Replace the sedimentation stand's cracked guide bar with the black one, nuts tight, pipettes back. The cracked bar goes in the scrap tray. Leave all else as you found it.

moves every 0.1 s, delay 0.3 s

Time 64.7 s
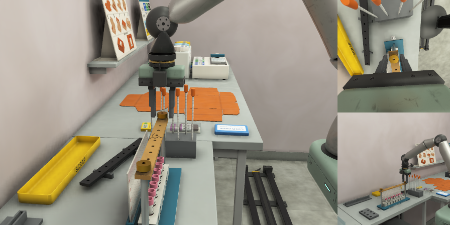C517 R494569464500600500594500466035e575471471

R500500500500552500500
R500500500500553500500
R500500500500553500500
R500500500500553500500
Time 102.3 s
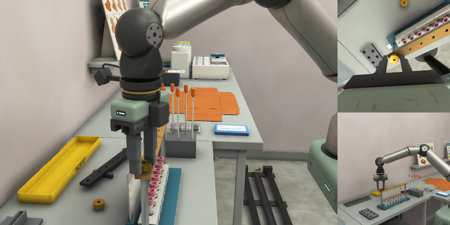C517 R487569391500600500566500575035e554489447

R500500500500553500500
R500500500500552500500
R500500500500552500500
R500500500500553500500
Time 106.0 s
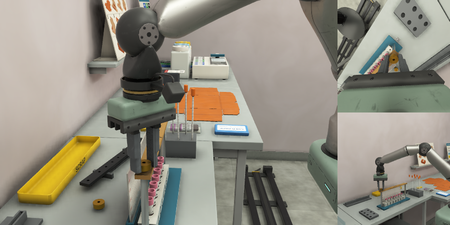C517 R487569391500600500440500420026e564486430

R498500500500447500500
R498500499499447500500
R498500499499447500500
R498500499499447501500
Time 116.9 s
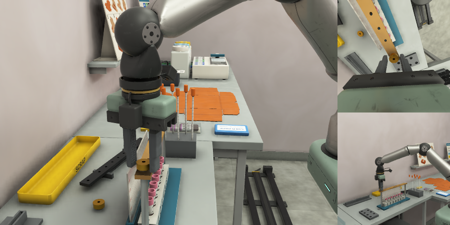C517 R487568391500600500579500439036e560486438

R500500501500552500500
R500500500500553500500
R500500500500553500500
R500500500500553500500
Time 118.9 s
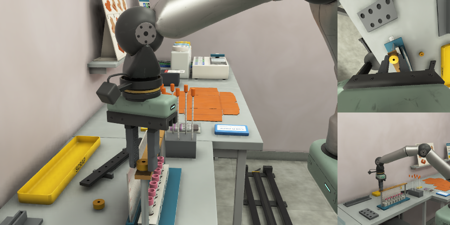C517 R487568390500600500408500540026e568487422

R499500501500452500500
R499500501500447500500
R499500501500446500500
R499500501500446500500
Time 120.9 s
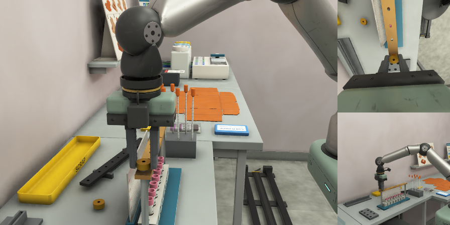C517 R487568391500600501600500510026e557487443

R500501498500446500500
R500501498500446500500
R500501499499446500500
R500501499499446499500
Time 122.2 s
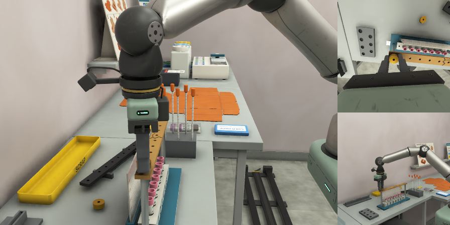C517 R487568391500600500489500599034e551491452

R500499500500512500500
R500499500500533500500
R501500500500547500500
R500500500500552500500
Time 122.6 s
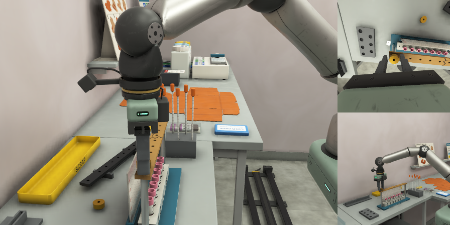C517 R486568391500600500496500600036e551491451

R500500500500553500500
R500500500500553500500
R500500500500553500500
R500499500500553501500
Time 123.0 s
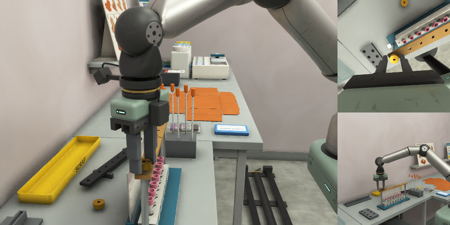C517 R487568391500600500566500575036e554489447

R500500500500552500500
R500500500500552500500
R499500500501553500500
R500499500500553500500
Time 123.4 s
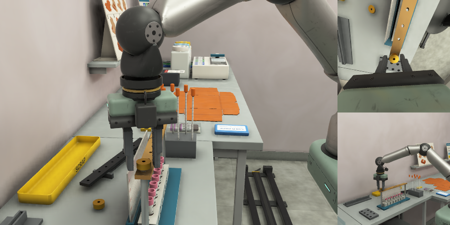C517 R487568391500600500600500505036e557487443

R500500500500553500500
R500500501500552500500
R500500500500553500500
R500500500500553500500
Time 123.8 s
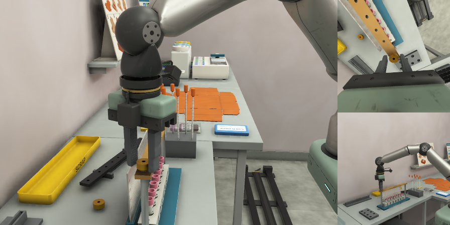C517 R487568391500600500572500431036e560486438

R500500500500552500500
R500500500500553500500
R500500500500553500500
R500500500500553500500
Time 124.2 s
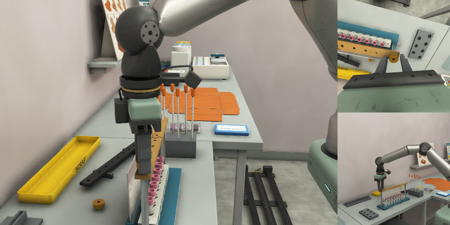C517 R487568391500600500501500400036e563485433

R500500500500552500500
R500500500500552500500
R500501500500553500500
R500501500500553500500
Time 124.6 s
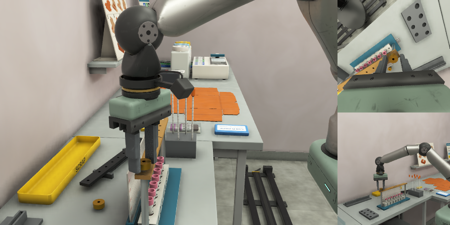C517 R487568391500600500428500431036e565486429

R500500500500552500500
R500499500500553500500
R500499500500541501500
R500500500500519500500
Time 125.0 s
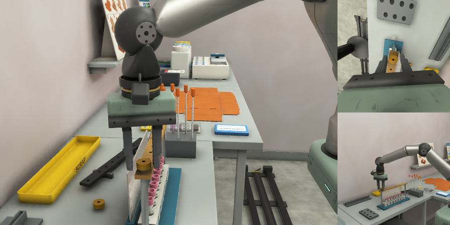C517 R487568391500600500400500503036e567486424

hold
R500500500500500500500
R501500500500500500464
R500500500
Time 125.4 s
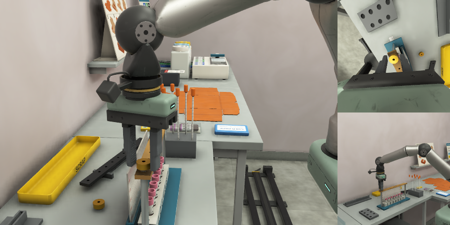C517 R486568391500600500408501540036e568487422

hold
hold
R499500500500488500500
R499500500500466501500
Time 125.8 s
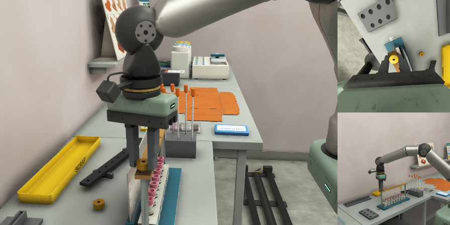C517 R487568391500600500408501540025e568487422

R499500500500451500500
R499500500500447500500
R499501500500447501500
R499501500500447500500
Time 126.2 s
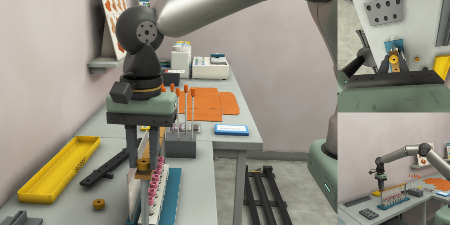C517 R487568391501600500400501498025e567486425

R499501500500447500500
R499501500500447501500
R498501500500447500500
R498501500500447500500
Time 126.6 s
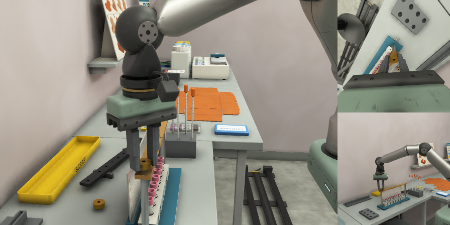C517 R487568391500600500432500426025e565485429

R498501500500447500500
R498501500500447500500
R498501499499447500500
R498501499499448500500
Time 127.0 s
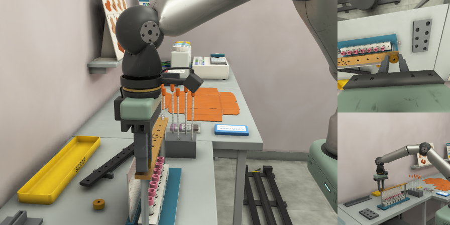C517 R487568391501600500506500400025e562485434

R498501499499447500500
R498501499499447500500
R499501499499447500500
R499501499499447500500
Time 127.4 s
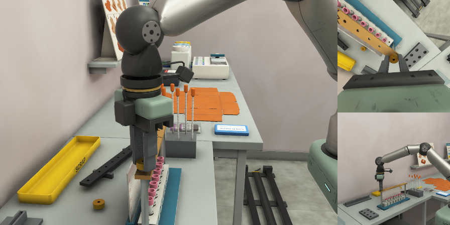C517 R487568391500600500576500436025e560486439

R499501499499448500500
R499501499500447500500
R499501499500447500500
R499501499499447500500
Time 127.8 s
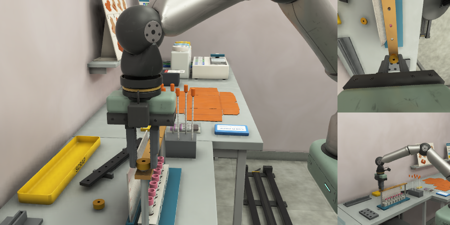C517 R487568391500600500600500510025e557487443

R500501499500447500500
R500501499500447500500
R500501499500447499500
R500501499500447499500
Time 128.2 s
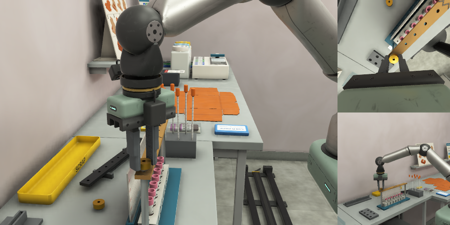C517 R487568391500600500562500579025e554489448

R500501499500459500500
R500500500499481500500
R500499500
R500498500500500500500
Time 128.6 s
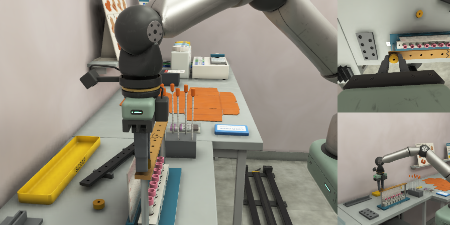C517 R487568391500600500492500600025e551491451

hold
R500498500
R500499500
hold
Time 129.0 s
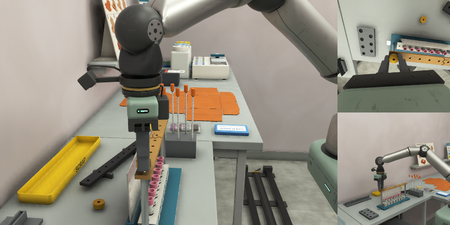C517 R487567391500600500489500599025e551491452

hold
R500498500
R500496500
R500492500
R499489500500501500500
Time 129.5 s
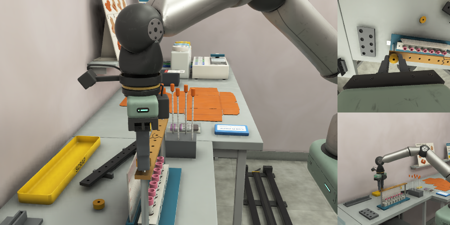C517 R487567391500600500489500599025e551491452

R494487502500509500500
R487488506500520500500
R476493510500534500500
R468499514500547500500
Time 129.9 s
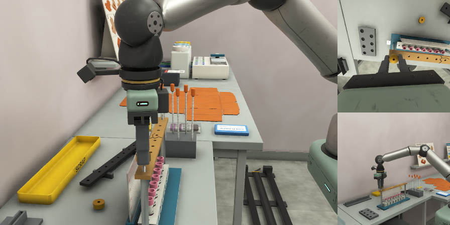C517 R486563391500600500491500600025e552490451

R464503516500552500500
R465505516500552500500
R469513513501549500500
R475523511501545501500
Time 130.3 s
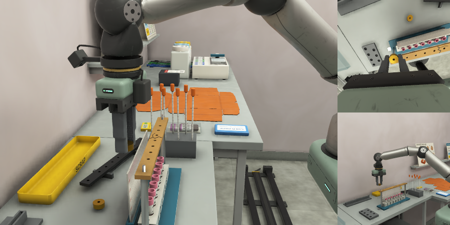C517 R475561396500600500547500588025e547496447

R483535508500539501500
R489544506500534500500
R492551503500528500500
R494553502500523500500
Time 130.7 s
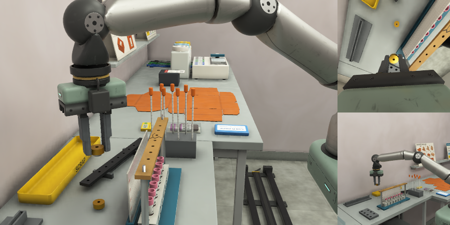C517 R462568401500600500594500535025e542506444

R497552502500516500500
R499550501500509501500
R500540500
R500528500
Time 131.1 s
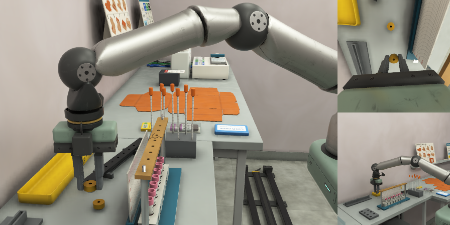C517 R459591403501600500600499496025e537514442

R500517500
R500508500
R500502500
hold
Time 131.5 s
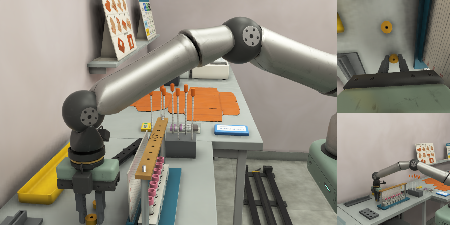C517 R459607403500600500600500491025e535519442

R500500500
hold
R500500500500500500510
hold
hold
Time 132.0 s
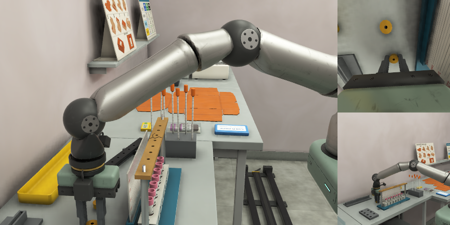C517 R459608403500600500600500491025e535520442

hold
R500499500
R500495500
R500489500
R500479500
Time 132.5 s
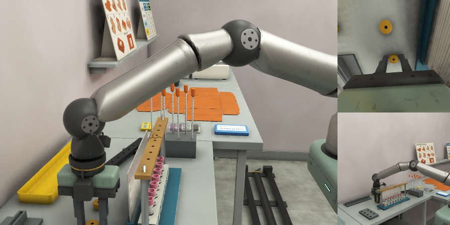C517 R459608403500600500600500491035e535520442

R500469500
R500462500
R500458500
R504455502
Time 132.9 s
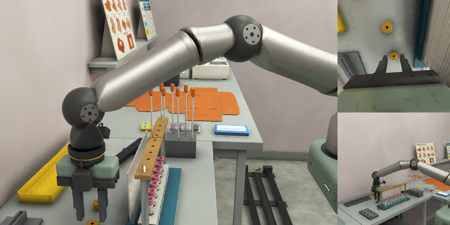C517 R459599403499600500600501491035e537516442

R508452505500500499511
R514453511
R519458516
R526466521
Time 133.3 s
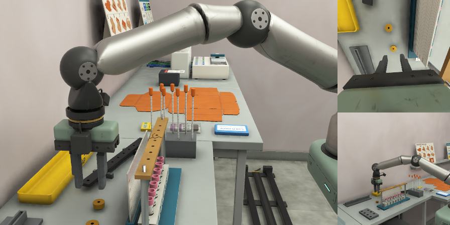C517 R461579404500600500600500491037e541507443

R531477525
R536489529
R539498530
R537503529
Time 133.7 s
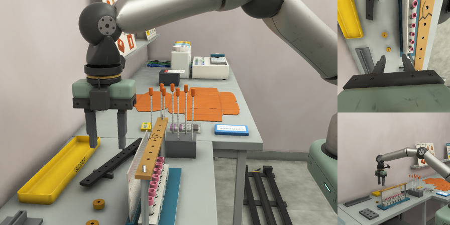C517 R471565413500600500600500491046e552490451

R532507525
R521512516
R511516508
R503514503
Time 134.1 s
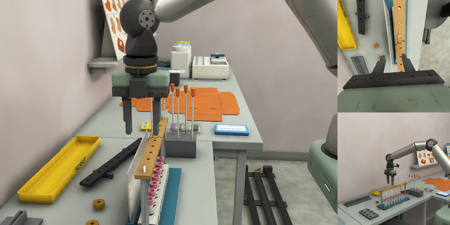C517 R487565425500600500600500491046e566477460

R501510501
R500505500
hold
hold
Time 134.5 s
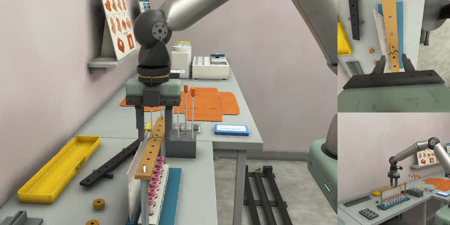C517 R490571427500600500600500491046e566476461

R500500500500500500475
hold
hold
hold
R500499500
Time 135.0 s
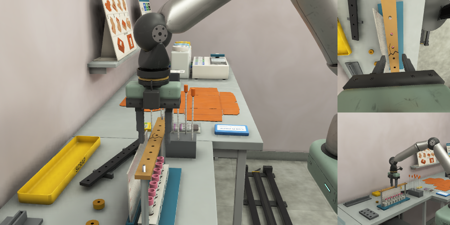C517 R490571427500600500600500491027e566476461

R500496500500500500493
R500491499500500500504
R500485500
R498481500
R492482504
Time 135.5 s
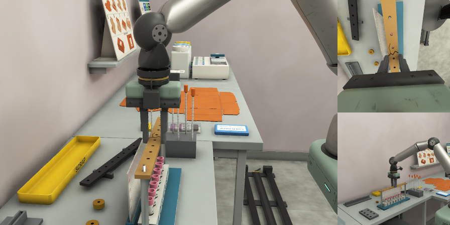C517 R490570427500600500600500491028e567476461

R483485508
R470492514
R460499519500500501500
R456506523500501502500
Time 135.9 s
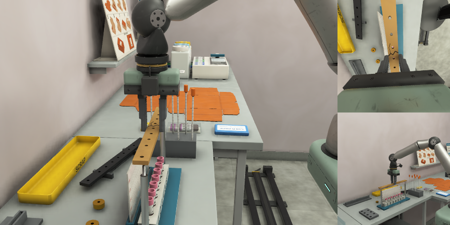C517 R488563428500600500600500491028e566476461

R458510526500501503500
R460516527501500504500
R461521529501500505500
R463523530500501506500
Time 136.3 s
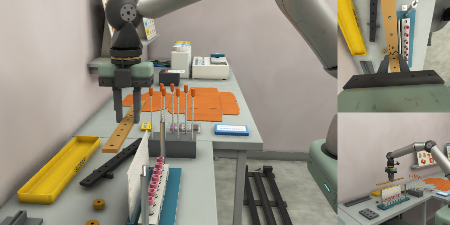C517 R471563437499600500600501490028e554486463

R464524530500501506500
R464524529501501506500
R463524530501501506500
R463524531501501506500
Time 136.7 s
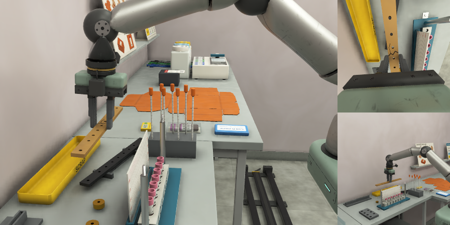C517 R454572450492600500599508489028e544498467

R464524530501501506500
R468525525501501506500
R474524521501501505500
R482523515500500503500
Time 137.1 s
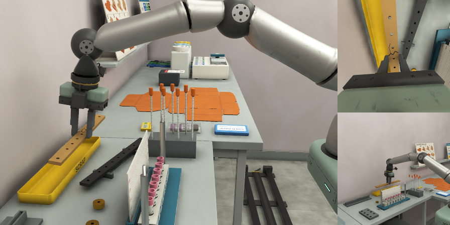C517 R438583464484599502598516488028e535514471

R489522509500500502500
R495517504
R499510500
hold
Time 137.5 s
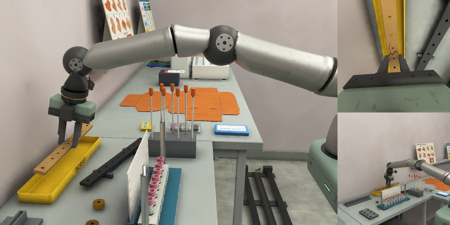C517 R428594472479598503597522488028e530528472

R500501500
hold
hold
R501503500
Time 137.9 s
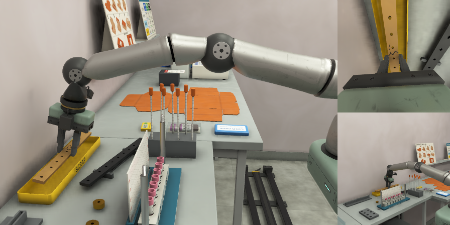C517 R427598472478597503597523487028e530529472

R501507500
R500512500
R500516500
R500515500
